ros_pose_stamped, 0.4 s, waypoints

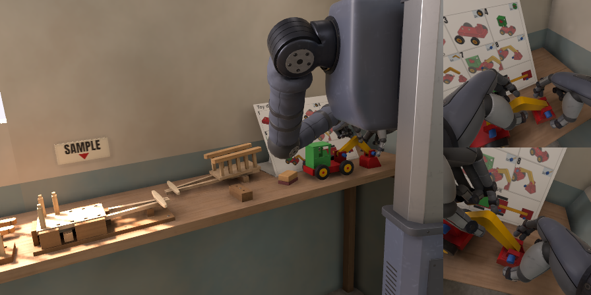R 545 -211 65, -8 33 -94, 97 23 0, 63, tips 15 7 124, 24 86 125, 6 86 125, -10 41 63, -22 40 56. L 536 -144 121, 13 -50 -85, -97 -24 0, 19, tips 15 -24 124, 15 -70 125, 7 -45 71, -10 -41 62, -21 -39 57. Base. Camera -732 455 443, 97 -6 -24, -8 -99 -7
right_pose: {position: {x: 0.5453, y: -0.2110, z: 0.0648}, orientation: {x: -0.610, y: -0.773, z: -0.109, w: 0.136}}
right_gripper: {position: 0.0633}
right_thumb: {thumb_x: 0.0151, thumb_y: 0.0074, thumb_z: 0.1243}
right_index: {index_x: 0.0239, index_y: 0.0856, index_z: 0.1254}
right_middle: {middle_x: 0.0063, middle_y: 0.0857, middle_z: 0.1254}
right_ring: {ring_x: -0.0100, ring_y: 0.0406, ring_z: 0.0633}
right_little: {little_x: -0.0220, little_y: 0.0395, little_z: 0.0560}
left_pose: {position: {x: 0.5361, y: -0.1435, z: 0.1214}, orientation: {x: 0.758, y: -0.594, z: 0.213, w: 0.165}}
left_gripper: {position: 0.0188}
left_thumb: {thumb_x: 0.0147, thumb_y: -0.0236, thumb_z: 0.1245}
left_index: {index_x: 0.0153, index_y: -0.0697, index_z: 0.1252}
left_middle: {middle_x: 0.0066, middle_y: -0.0451, middle_z: 0.0711}
left_ring: {ring_x: -0.0103, ring_y: -0.0408, ring_z: 0.0615}
left_little: {little_x: -0.0215, little_y: -0.0394, little_z: 0.0574}
base: {forward: 0.0000, left: 0.0000, turn_left: 0.000}

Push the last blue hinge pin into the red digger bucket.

right_pose: {position: {x: 0.5422, y: -0.2342, z: 0.1156}, orientation: {x: -0.610, y: -0.773, z: -0.109, w: 0.136}}
right_gripper: {position: 0.0628}
right_thumb: {thumb_x: 0.0152, thumb_y: 0.0076, thumb_z: 0.1243}
right_index: {index_x: 0.0238, index_y: 0.0862, index_z: 0.1253}
right_middle: {middle_x: 0.0063, middle_y: 0.0855, middle_z: 0.1254}
right_ring: {ring_x: -0.0100, ring_y: 0.0406, ring_z: 0.0653}
right_little: {little_x: -0.0217, little_y: 0.0397, little_z: 0.0590}
left_pose: {position: {x: 0.5262, y: -0.1147, z: 0.1696}, orientation: {x: 0.758, y: -0.594, z: 0.213, w: 0.165}}
left_gripper: {position: 0.0186}
left_thumb: {thumb_x: 0.0149, thumb_y: -0.0237, thumb_z: 0.1245}
left_index: {index_x: 0.0143, index_y: -0.0707, index_z: 0.1252}
left_middle: {middle_x: 0.0066, middle_y: -0.0441, middle_z: 0.0729}
left_ring: {ring_x: -0.0103, ring_y: -0.0408, ring_z: 0.0645}
left_little: {little_x: -0.0209, little_y: -0.0389, little_z: 0.0596}
base: {forward: 0.0001, left: 0.0000, turn_left: 0.000}
